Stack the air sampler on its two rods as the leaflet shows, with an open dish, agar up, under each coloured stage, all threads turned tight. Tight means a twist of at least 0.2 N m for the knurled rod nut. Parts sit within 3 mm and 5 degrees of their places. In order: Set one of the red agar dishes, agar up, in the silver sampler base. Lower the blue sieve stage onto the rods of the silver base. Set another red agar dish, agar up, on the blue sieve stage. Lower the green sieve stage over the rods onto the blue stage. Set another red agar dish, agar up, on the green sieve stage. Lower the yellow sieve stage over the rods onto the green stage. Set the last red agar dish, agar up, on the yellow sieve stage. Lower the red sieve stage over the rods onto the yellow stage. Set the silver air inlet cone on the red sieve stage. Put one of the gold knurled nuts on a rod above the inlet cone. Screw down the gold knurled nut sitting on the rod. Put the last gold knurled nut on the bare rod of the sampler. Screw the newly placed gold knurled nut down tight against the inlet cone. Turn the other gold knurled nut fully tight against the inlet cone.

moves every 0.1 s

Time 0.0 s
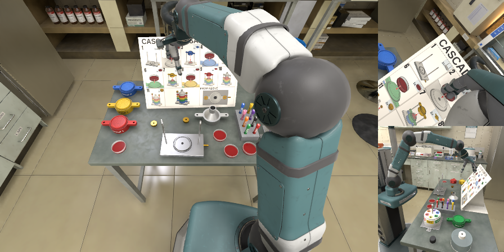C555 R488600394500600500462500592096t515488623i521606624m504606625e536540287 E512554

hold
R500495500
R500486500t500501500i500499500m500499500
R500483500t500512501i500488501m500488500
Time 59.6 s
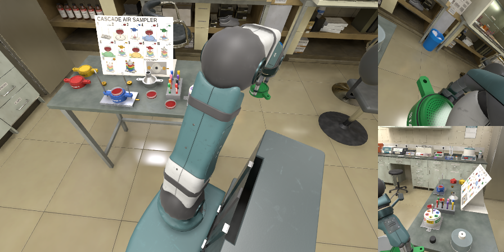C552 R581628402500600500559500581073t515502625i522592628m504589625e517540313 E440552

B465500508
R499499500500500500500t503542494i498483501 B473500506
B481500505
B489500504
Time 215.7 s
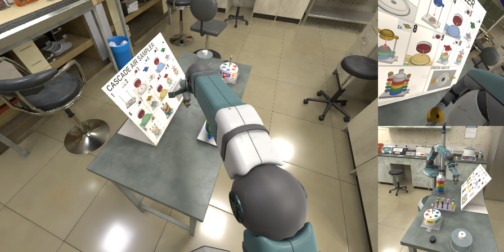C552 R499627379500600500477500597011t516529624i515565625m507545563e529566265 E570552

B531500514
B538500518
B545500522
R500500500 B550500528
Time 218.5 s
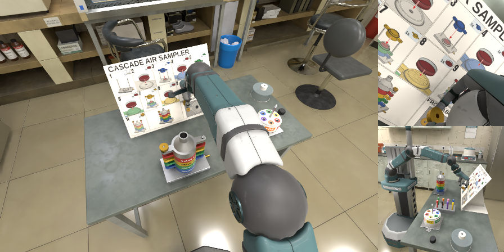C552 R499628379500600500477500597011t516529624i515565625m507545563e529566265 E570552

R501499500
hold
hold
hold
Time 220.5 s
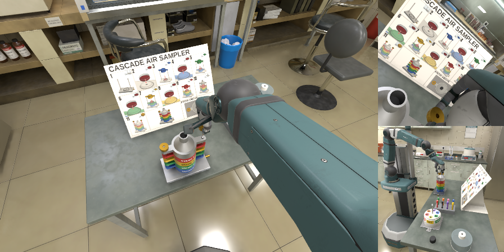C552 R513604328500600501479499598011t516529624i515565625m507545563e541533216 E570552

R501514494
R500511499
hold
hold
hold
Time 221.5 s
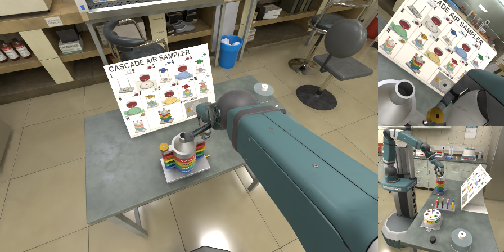C552 R513609327500600500479500598011t516529624i515565625m507545563e541533216 E570552

R500503499
R500503500
R500503500
R500503500
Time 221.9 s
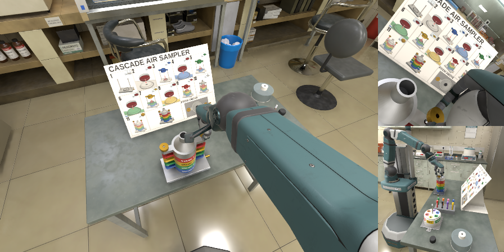C552 R513610327500600500479500598011t516529624i515565625m507545563e541533217 E570552

R500504499
R500504499
R500504500t500514496
R500503500
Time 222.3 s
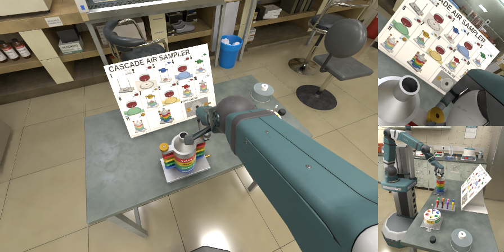C552 R513612327500600500479500598011t516529624i515565625m507545563e541534217 E570552

R500502500
R500501500
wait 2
Rt501508498i501492498m500500501
Rt500496500i500504500m500500502
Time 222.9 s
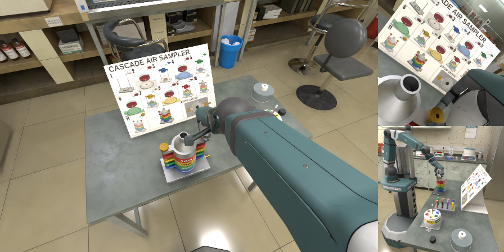C552 R513613327500600500479500598011t515529624i515565625m507545563e541534217 E570552

Rt498495500i502505500m500500503
Rt493497500i507503500m500500503
Rt487502500i512498500
Rt485507500i513493500m500500502
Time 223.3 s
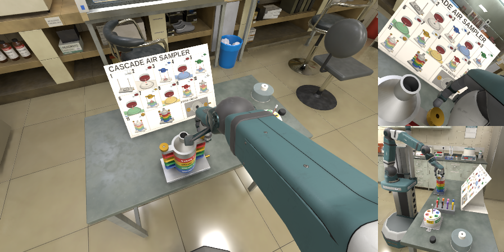C552 R513613327500600500479500598015t505526624i525567625m507544567e541534217 E570552

Rt490508500i509492500
Rt500511500i502490499m500500502
Rt509514499i495487497
Rt513516498i492484495
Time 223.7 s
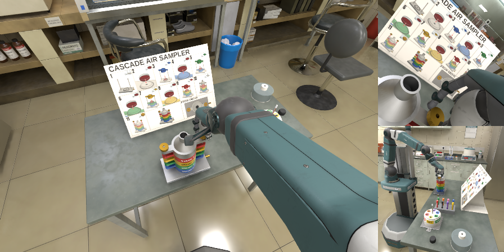C552 R513613327500600500479500598001t501535624i530558625m507544569e541534217 E570552

Rt514510499i493488496
Rt513510498i493489495
Rt514511497i493489495m500500501
Rt514512496i493488494
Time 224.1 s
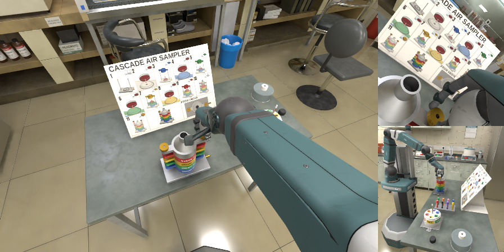C552 R513613327500600500478500598006t506532625i526560625m507544569e541534217 E570552

Rt513514495i493488494
Rt512515494i493487494
R501500500t511517494
Rt509518494i496484495
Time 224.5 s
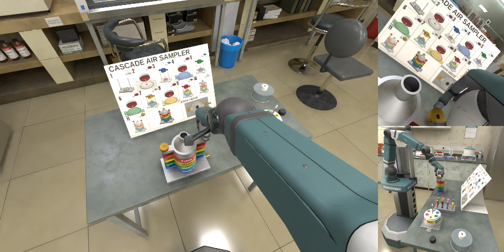C552 R513613327500600500478500598010t515529625i518564625m507544570e541534217 E570552

Rt507518494i499484495
Rt500499499i498501500
Rt498496500i500504500
Rt497495500i500505500
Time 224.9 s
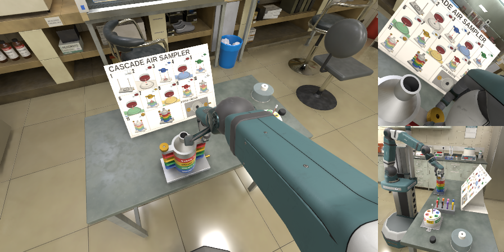C552 R513613327500600500479500598014t518527624i515567625m507544570e541534217 E570552

Rt493497500i503503500
Rt487501500i510499500
Rt483505500i514495500
Rt485508499i513492499
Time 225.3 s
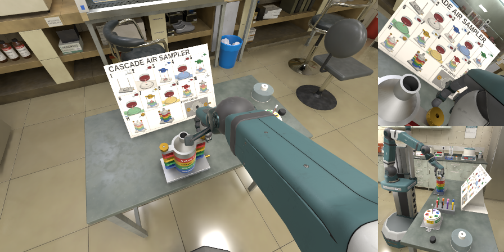C552 R513613327500600500479500598013t503527625i527566625m507544570e541534217 E570552

Rt495509499i506491499
Rt505513499i497488497
Rt512516498i492485495
Rt514510499i492488496
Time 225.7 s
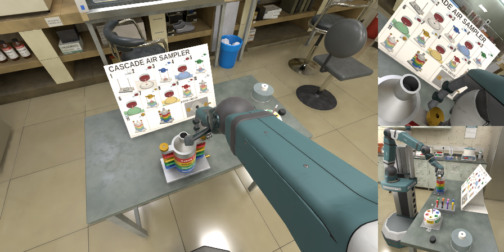C552 R513613327500600500479500598001t501535624i529559624m507544570e541534217 E570552

Rt514510499
Rt514510498
Rt513512497i494487495
Rt513513495i493487494
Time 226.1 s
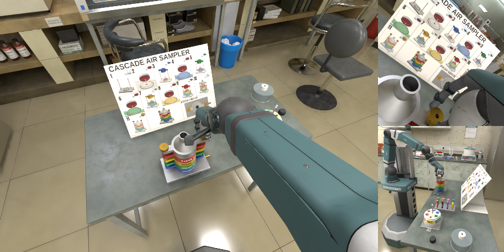C552 R513613327500600500478500598006t506532625i525561625m507544570e541534217 E570552

Rt513514495
Rt513516494i494485494
Rt512517494
hold
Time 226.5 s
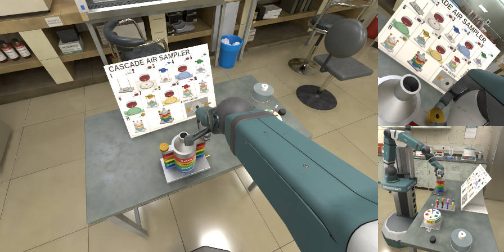C552 R513613327500600500478500598010t515529624i516564625m507544570e541534217 E570552

Rt503500500i498501500
Rt501497500i499503500
Rt500496500i499505500
Rt498497499i501503499
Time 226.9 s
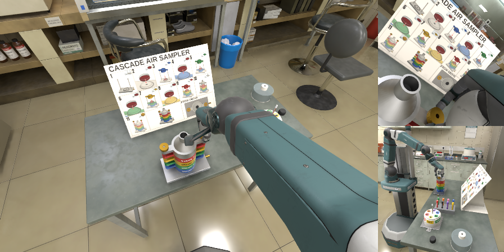C552 R513613327500600500478500598016t516526625i515568625m507544570e541534217 E570552

Rt491499499i507501499
Rt485504500i513496500
R500500500t484507500i515493500
Rt491509500i509492500
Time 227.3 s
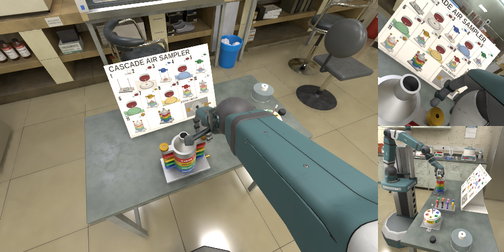C552 R513613327500600500479500598010t500529624i530564625m507544570e541534217 E570552

Rt501511499i500489498
Rt510515498i493486496
Rt513515497i492485495
Rt514509499i494489496
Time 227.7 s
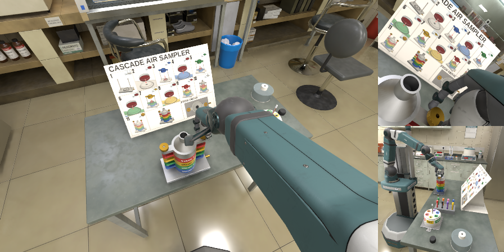C552 R513613327500600500479500598001t501536624i528559625m507544570e541534217 E570552

Ri494489496
Rt514510497
Rt514512496i494488495
Rt514513495i493487494
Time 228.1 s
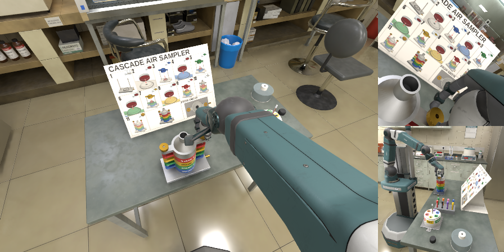C552 R513613327500600500478500598006t506532624i525561625m507544570e541534217 E570552

Rt514515495
Rt513516494i494486494
hold
Rt509518494
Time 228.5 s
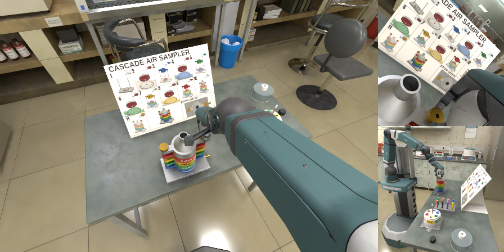C552 R513613327500600500478500598010t515529624i516564625m507544570e541534217 E570552

Rt503499500i499502500
Rt501496500i499505500
Rt500496500
Rt494497500i505502500
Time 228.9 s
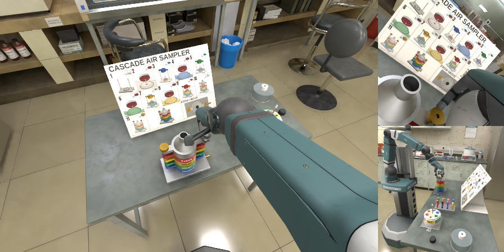C552 R513613327500600500478500598016t516525624i515569625m507544570e541534217 E570552

Rt488501500i512498500
Rt484506500i515494500
Rt488509500i512492500
Rt496510499i503491499
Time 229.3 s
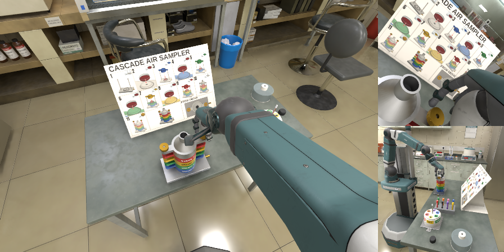C552 R513613327500600500479500598007t500531624i531562625m507544570e541534217 E570552

Rt507513499i496487497
Rt512515498i492484495
Rt514510499i493488496
hold
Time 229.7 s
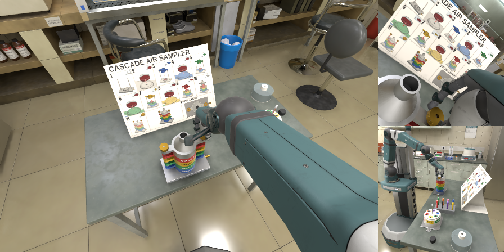C552 R513613327500600500479500598002t503534625i528559625m507544570e541534217 E570552

Rt514510498i493489495
Rt513512496i493488494
R500501499t513513495i493488494
Rt514515495i494487494
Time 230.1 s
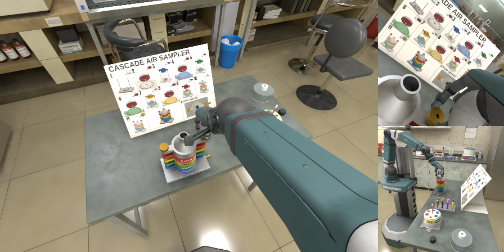C552 R513613327500600500478500598008t508531624i522563625m507544570e541534217 E570552

Rt513516494i495486494
hold
Rt510518494
Rt503499500i498501500
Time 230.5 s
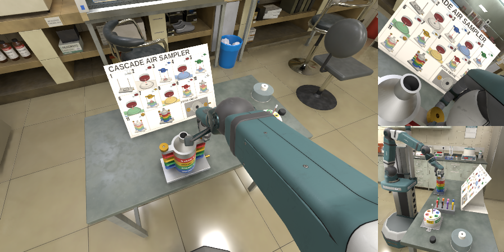C552 R513613327500600500478500598010t515529624i516565625m507544570e541534217 E570552

Rt502496500i498503500
Rt501495499i498504500
Rt497497500i502503500
Rt490500500i509500500
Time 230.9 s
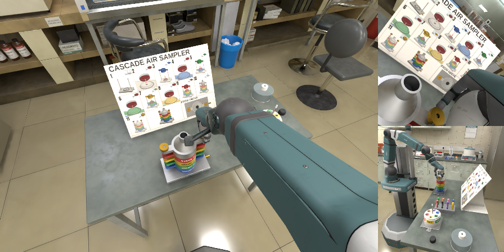C552 R513613327500600500478500598017t514525624i516569625m507544570e541534217 E570552

Rt484505500i514496500
Rt485508500i514493500
Rt493509499i508492499
Rt504512499i499488498
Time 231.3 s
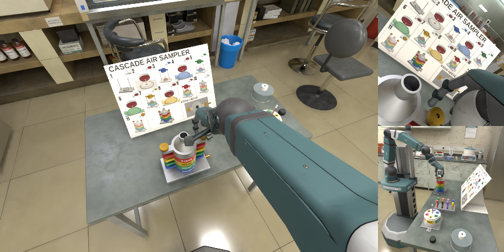C552 R513613327500600500479500598005t499533624i531561625m507544570e541534217 E570552

Rt511515498i492485496
Rt512515498i491485495
Rt514510499i494489496
Rt514510498i494489495
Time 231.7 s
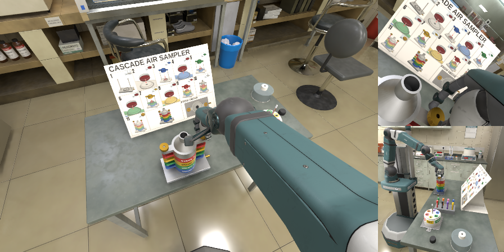C552 R513613327500600500478500598002t502534624i527559625m507544570e541534217 E570552

Rt514511497
Rt514512496i493488494
Rt514514495i494487494
Ri494486494
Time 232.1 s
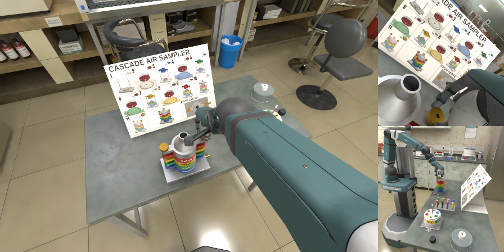C552 R513613327500600500478500598008t509530625i522563625m507544570e541534217 E570552

Rt512517494i495485494
hold
Rt508518494
Rt502498499i499502500
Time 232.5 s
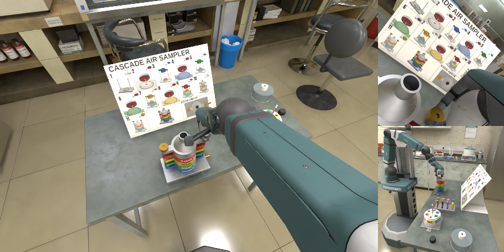C552 R513613327500600500478500598010t516529625i515565625m507544570e541534217 E570552

Rt500495499i499505500
Rt498495499i500504500
Rt492498500i506502500
Rt486502500i513497500
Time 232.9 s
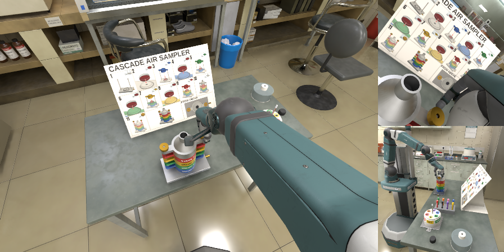C552 R513613327500600500478500598017t512525624i518569625m507544570e541534217 E570552

Rt484507500i515493500
Rt489509500i510492500
Rt499511500i502490499
Rt509514499i495487497
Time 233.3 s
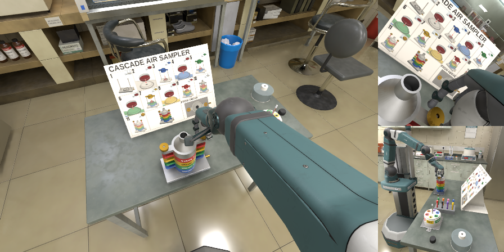C552 R513613327500600500479500598002t500535624i530559625m507544570e541534217 E570552

Rt513515498i492484495
Rt514510499i493489496
hold
Rt514510498i493489495
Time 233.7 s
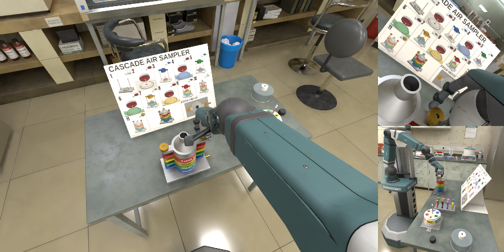C552 R513613327500600500478500598003t504533625i527560625m507544570e541534217 E570552

Rt514512496
Rt514513495i494487494
Ri494486494
Rt513516494
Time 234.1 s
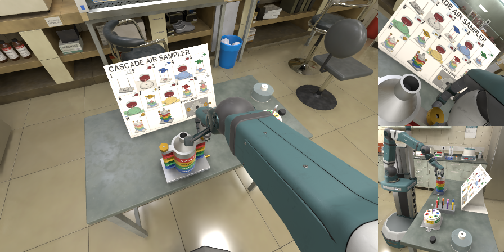C552 R513613327500600500478500598009t510530625i520563625m507544570e541534217 E570552

Ri496484494
Rt510518494
Rt503499500i497501500
Rt502496500i499504500
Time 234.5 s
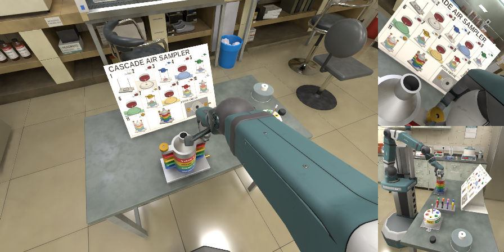C552 R513613327500600500478500598012t516528625i515566625m507544570e541534217 E570552

Rt500495500i499505500
Rt496497499i504503499
Rt488501499i510499499
Rt484506500i515495500
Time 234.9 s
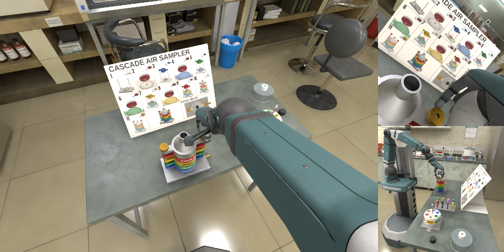C552 R513613327500600500478500598016t509526624i522568625m507544570e541534217 E570552

Rt485508500i513493500
Rt495509500i506491500
Rt505513499i497487498
Rt512516498i492484496
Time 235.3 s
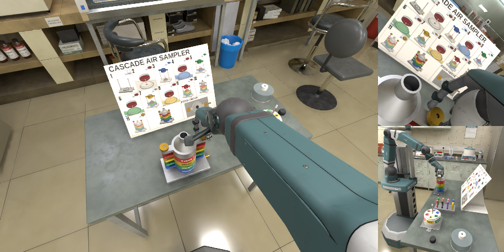C552 R513613327500600500479500598001t501535624i530558625m507544570e541534217 E570552

Rt514510499
Rt514509499
Rt514510498i493489495
Rt514511497
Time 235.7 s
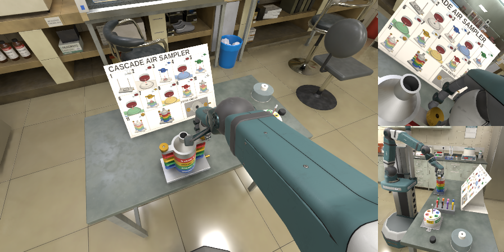C552 R513613327500600500478500598004t504533625i527560625m507544570e541534217 E570552

Rt514512496i493488494
Rt514514495i493487494
Rt513515494i493486494
Rt512517494
